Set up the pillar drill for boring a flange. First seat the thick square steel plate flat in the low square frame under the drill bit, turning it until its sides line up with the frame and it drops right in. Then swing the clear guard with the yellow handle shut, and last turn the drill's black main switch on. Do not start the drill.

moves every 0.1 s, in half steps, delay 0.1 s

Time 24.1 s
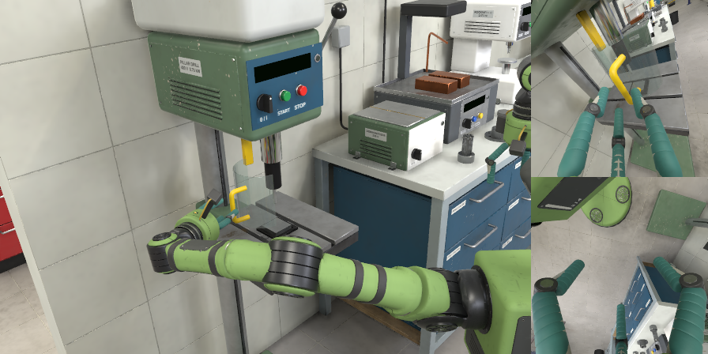C525 R621618475500600500400500507102e683581449 L464635496540514590591501459038e499614409

L516506532
L511502520
L505502511
L503502506
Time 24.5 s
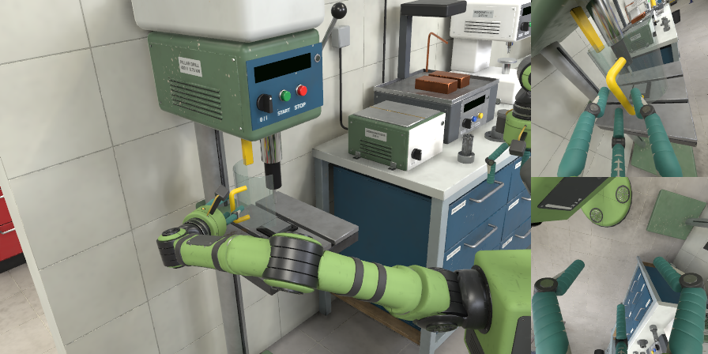C525 R621618475500600500400500507102e683581449 L466636501540514591592501460038e500613410

hold
hold
L500500500500500500474
hold
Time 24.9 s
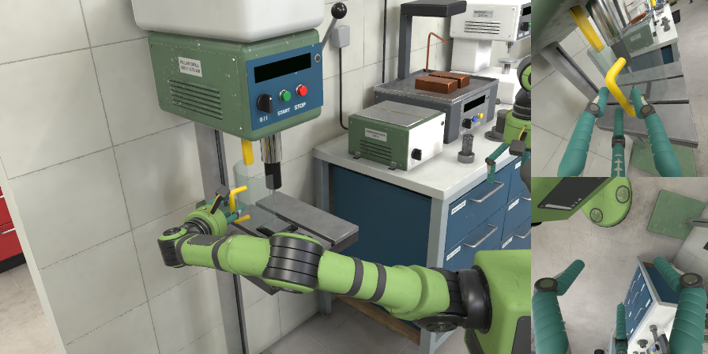C525 R621618475500600500400500507102e683581449 L466636501540514591592501460034e500613410

hold
hold
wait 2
L514500498500496500500
L533500494500490500500
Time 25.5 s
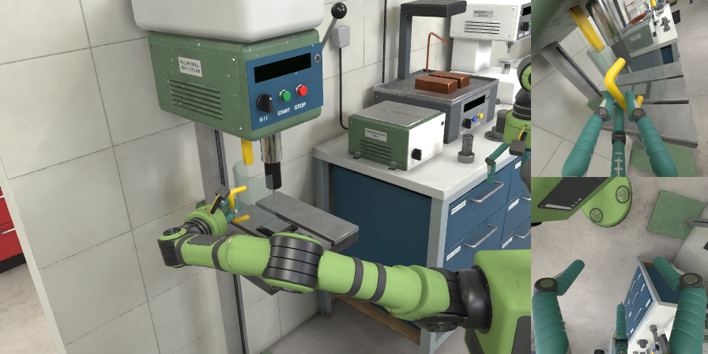C525 R621618475500600500400500507102e683581449 L466636501539514591592500460020e500613410

L558500492500484500500
L578500495500478500500
L593500502500474500500
L604500514500470500500e560474421
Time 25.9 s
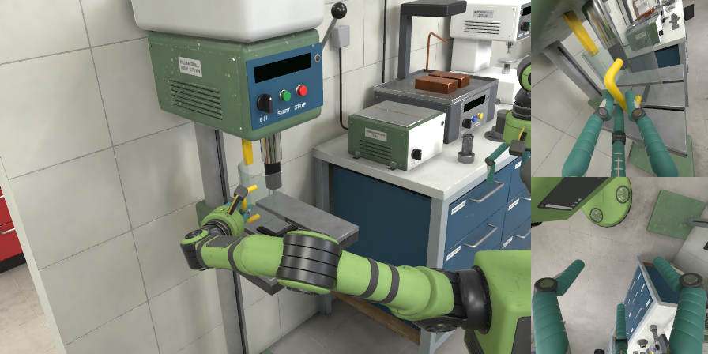C525 R621618475500600500400500507102e683581449 L475636500529513595596500470020e506608402

L612500531501468501500e547496425
L612500545500468500500e521528433
L591500549500472500500
L567502547499480501500
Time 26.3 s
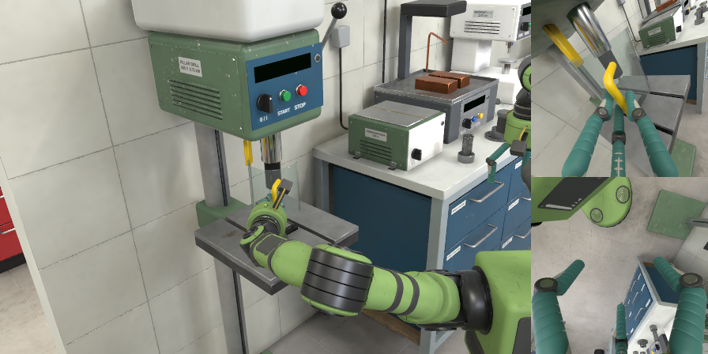C525 R622618475500600500400500507102e683582449 L496636506507513599600500493020e514609386

L547504541499484501500
L541504541499486501500e420650512
L547506555497482500500e408664557
L552504572500478500500
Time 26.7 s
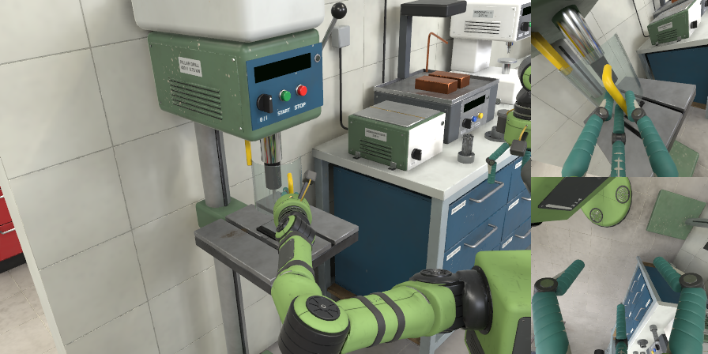C525 R621618475500600500400500507102e683581449 L504636512497514599600500503020e501633387

L547504582500474500500
L538502580501476501500
L524502568500480500500
L514502556500484500500
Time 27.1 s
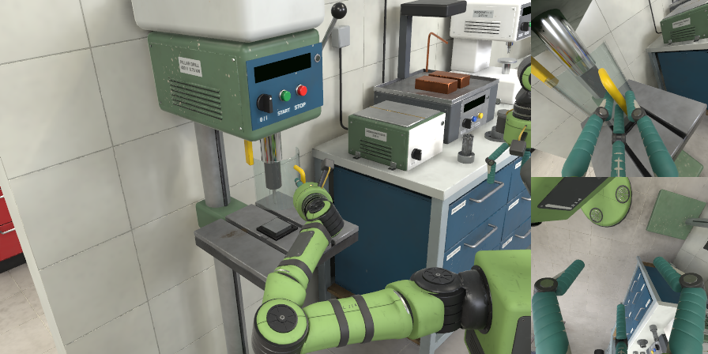C525 R622618475500600500400500507102e683581448 L511636526482513598598500518020e491645409

L507502543499488501500
L505502531500492500500
L502502523500494500500
L501502516
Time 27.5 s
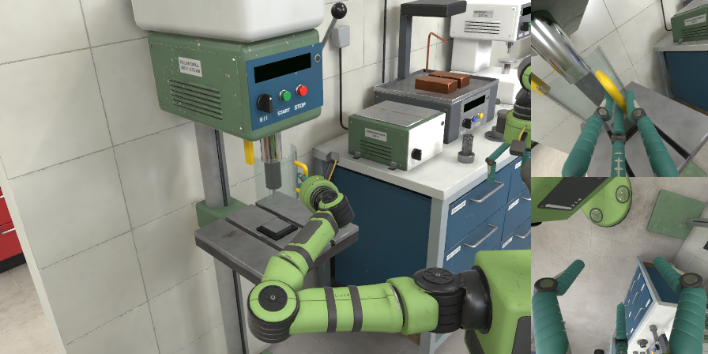C525 R622618475500600500400500507102e683581449 L512636532476513596597500525020e489645420

L501502513500498500500
L500502508
L500502508499498501500
L498502507
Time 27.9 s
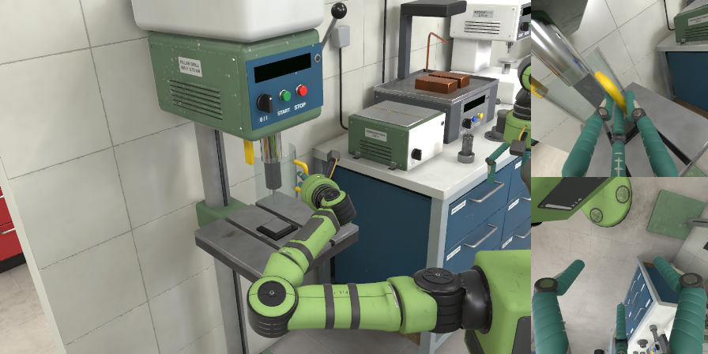C525 R621618475500600500400500507102e683581449 L513636533474513596597500526019e489645422

L498502507
L500502508
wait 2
L500502503500500500500
hold
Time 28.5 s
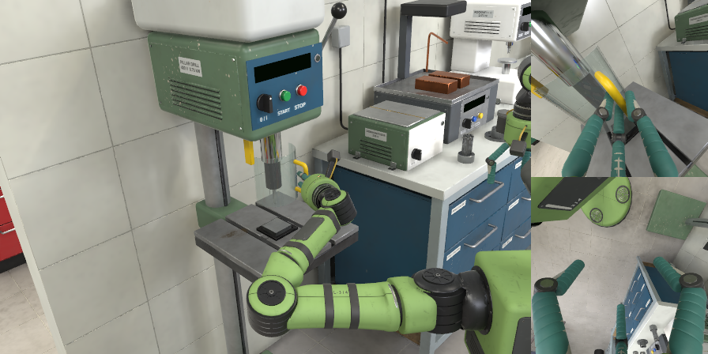C525 R621618475500600500400500507102e683581449 L513636533474513596596500526019e489646423

hold
hold
L499500501
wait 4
L499500501500500500519
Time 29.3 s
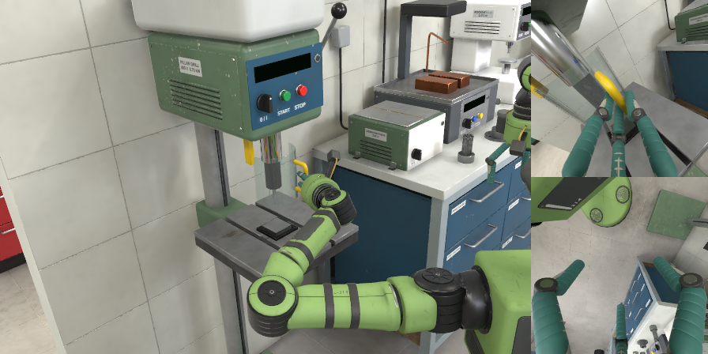C525 R621618475500600500400500507102e683581449 L513636533474513596596500526019e489645422

hold
hold
hold
L504498490
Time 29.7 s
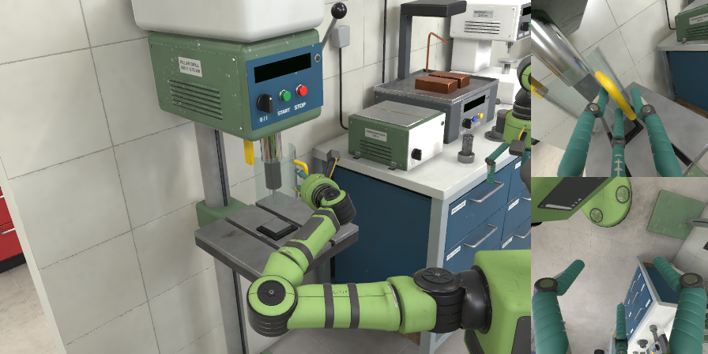C525 R621618475500600500400500507102e683581449 L512636533474513596596500526039e489645423

L506494475501500499500
L507484455504498493500
L506470439509496486500
L502452432515490478500
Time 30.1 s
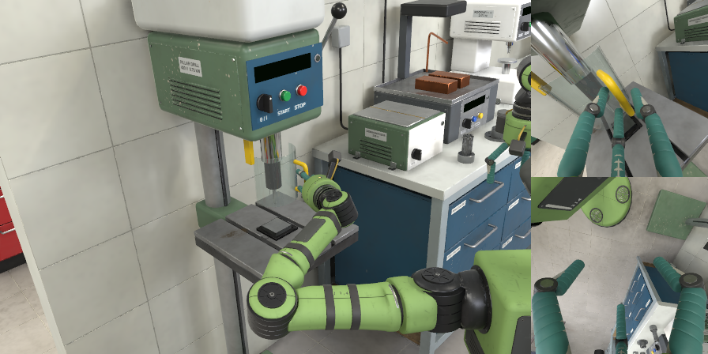C525 R621618475500600500400500507102e683581449 L513635529474512596596498527039e489645417

L497434433521486469500
L492422442525480460500
L484412452531478454500
L480404458534474449500
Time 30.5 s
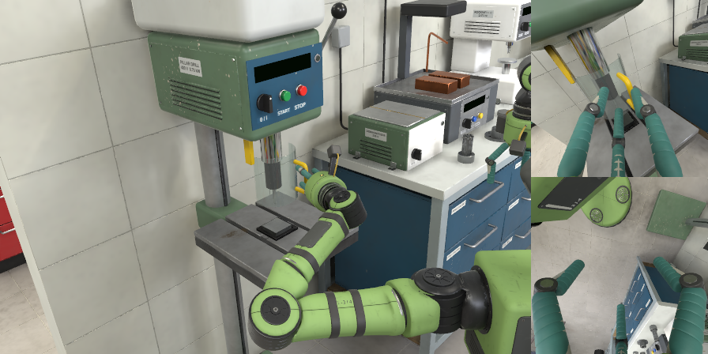C525 R621618475500600500400500507102e683581449 L513625518468507595593481532039e490645413

L477396461535474447500
L475390463535472447500
L475382463535470450500
L473376465535468450500
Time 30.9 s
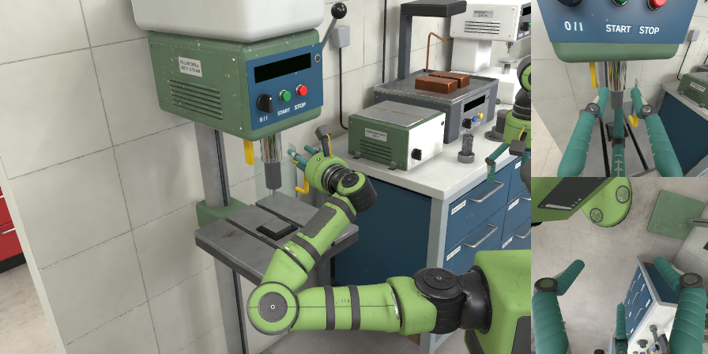C525 R621618475500600500400500507102e683581449 L509606510454500589573443538039e489645427

L468370469535468453500e530456651
L459382483531472457500
L453402503525476465500
L449432521516482476500
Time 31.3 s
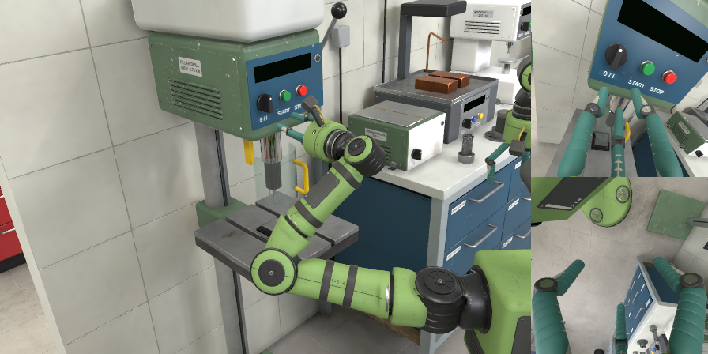C525 R621618475500600500400500507102e683581449 L503585506439499579547419535039e494637450

L452460534510488488500
L462482533
L477494525
L488498511501500501461
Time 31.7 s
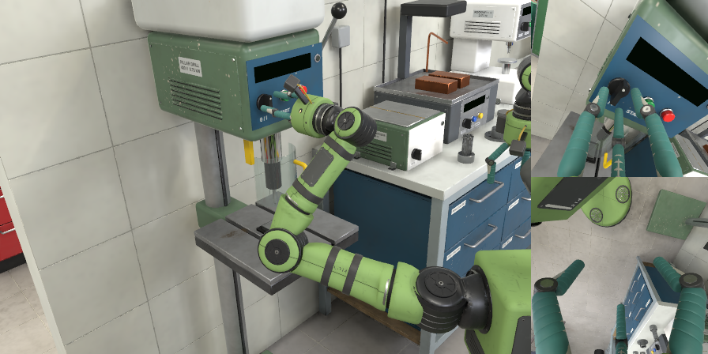C525 R621618475500600500400500507102e683581449 L496578511434500575538413533039e496636454

hold
L500498500500500500500
hold
hold
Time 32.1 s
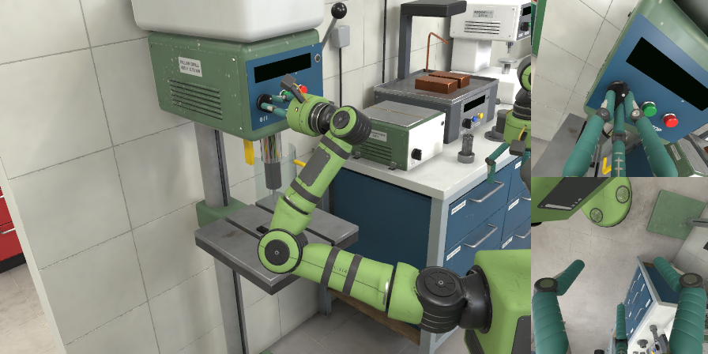C525 R622618475500600500400500507102e683581449 L495578512434500575538414533016e496636454

hold
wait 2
L499498499485498517500
L499500499469498537500
L497500497446498562500
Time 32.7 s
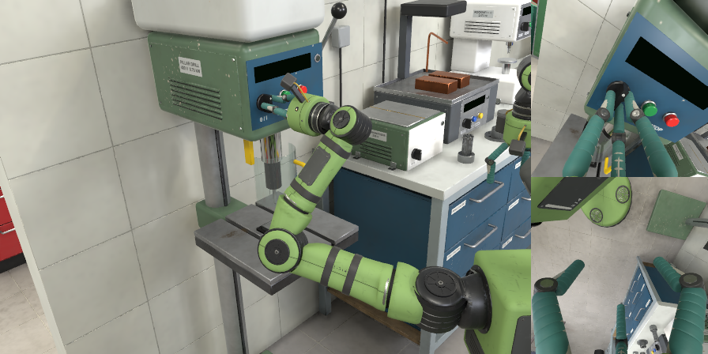C525 R621618475500600500400500507102e683581449 L495578512434500575541416536016e496636454

L497502497430500580500
L497502497421500591500
L497502497417500596500
L497502497418500594500
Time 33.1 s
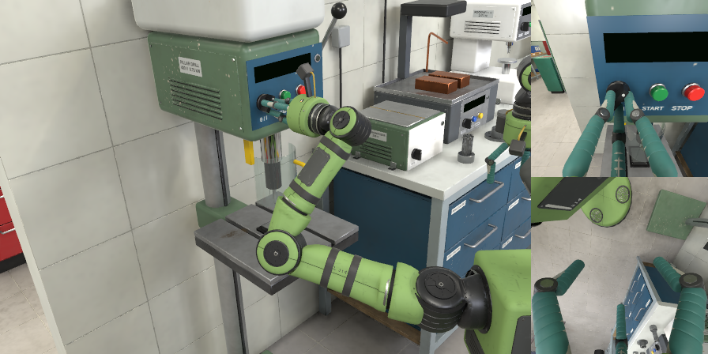C525 R621618475500600500400500507102e683581449 L494578511434500575572472563016e495635451

L499502499420500590500
L499502499433500578500
L499502499445500564500
L500502500462500544500
